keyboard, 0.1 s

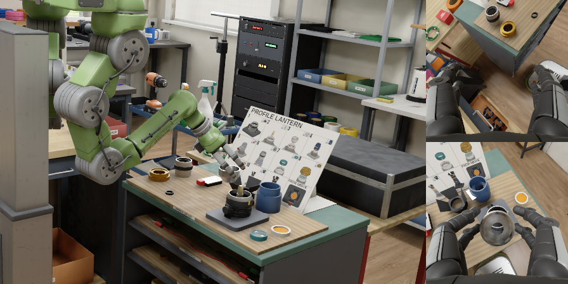R 107 554 1658, 65 74 18, 27 0 -96, 56, tips 18 -36 147, 18 36 146, -18 38 147, -18 -38 147. L -387 543 2026, 63 77 7, -16 22 -96, 126, tips 18 74 147, 18 -74 147, -18 -74 147, -18 74 147. Base. Camera 744, 2 28 96, 100 -8 0

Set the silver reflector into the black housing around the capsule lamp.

R> middle 0 -1 -1
